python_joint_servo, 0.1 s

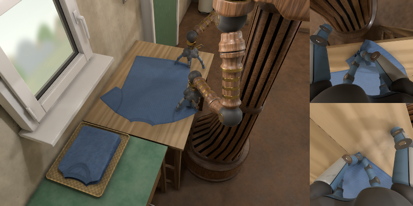R joints 93 52 -146 109 29 -65 -42, 331 -307 800, 0 0 -100, -5 100 0, 0, tips 0 -8 179, 116 0 177, 0 11 179, -116 0 177. L joints -62 -33 8 114 4 -81 1, 219 103 802, 0 0 -100, -59 81 0, 0, tips 0 8 180, 115 0 177, -1 -10 180, -116 0 177. Torso joints 611. Base. Camera 74 1173 2135, 24 -59 -77, -95 -31 -6
right.servo_j([1.619, 0.914, -2.541, 1.905, 0.512, -1.137, -0.729])
right.gripper.move(0.000)
right.move_thumb(0.000, -0.008, 0.179)
right.move_index(0.116, 0.000, 0.177)
right.move_middle(0.000, 0.011, 0.179)
right.move_ring(-0.116, 0.000, 0.177)
left.servo_j([-1.087, -0.582, 0.135, 1.986, 0.076, -1.410, 0.022])
left.gripper.move(0.000)
left.move_thumb(0.000, 0.008, 0.180)
left.move_index(0.115, 0.000, 0.177)
left.move_middle(-0.001, -0.010, 0.180)
left.move_ring(-0.116, 0.000, 0.177)
torso.move(0.611)
base.move(0.000, 0.000, 0.000)

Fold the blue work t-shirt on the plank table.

right.servo_j([1.619, 0.921, -2.537, 1.918, 0.515, -1.145, -0.726])
right.move_thumb(0.000, 0.026, 0.155)
right.move_middle(0.000, -0.033, 0.142)
left.servo_j([-1.085, -0.587, 0.135, 2.010, 0.076, -1.430, 0.022])
left.move_thumb(0.000, -0.025, 0.154)
left.move_index(0.116, 0.000, 0.177)
left.move_middle(0.000, 0.037, 0.139)
